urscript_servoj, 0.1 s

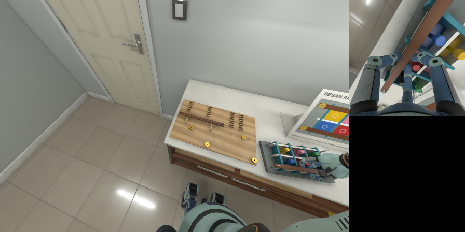R joints 44 30 103 11 42 -63, 331 -342 869, -1 2 -100, 98 19 -1, 21, tips 0 -22 147, 14 10 146, -12 10 146. Torso joints 239. Base. Head 19 58. Camera 40 233 1473, 51 18 -84, 33 -94 0
servoj([0.7727, 0.5214, 1.8022, 0.1835, 0.7330, -1.0929])
rq_move(217)
set_thumb([0.000, -0.022, 0.147])
set_index([0.014, 0.010, 0.146])
set_middle([-0.012, 0.010, 0.146])
set_torso([0.239])
set_base([0.000, 0.000, 0.0000])
set_head([0.3373, 1.0042])

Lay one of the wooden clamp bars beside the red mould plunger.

servoj([0.7725, 0.5231, 1.8029, 0.1841, 0.7307, -1.0937])
rq_move(208)
set_thumb([0.000, -0.025, 0.147])
set_index([0.017, 0.012, 0.146])
set_middle([-0.015, 0.012, 0.146])
